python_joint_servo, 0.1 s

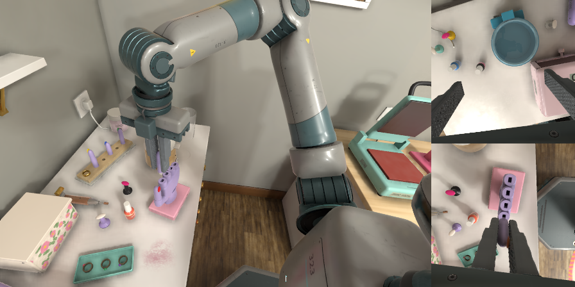R joints 151 34 -130 112 -45 78 152, 480 -199 216, 0 0 -100, -99 12 0, 15. L joints 136 43 -119 76 -60 103 -153, 614 389 269, 0 0 -100, 0 -100 0, 128. Torso joints 455. Base. Camera 326 99 593, 7 -74 -67, -97 -20 12
right.servo_j([2.639, 0.598, -2.261, 1.962, -0.785, 1.361, 2.659])
right.gripper.move(0.015)
left.servo_j([2.380, 0.758, -2.078, 1.325, -1.048, 1.795, -2.663])
left.gripper.move(0.128)
torso.move(0.455)
base.move(0.000, 0.000, 0.000)

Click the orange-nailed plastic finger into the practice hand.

right.servo_j([2.635, 0.599, -2.255, 1.962, -0.780, 1.365, 2.671])
right.gripper.move(0.000)
left.servo_j([2.380, 0.758, -2.078, 1.326, -1.048, 1.795, -2.663])
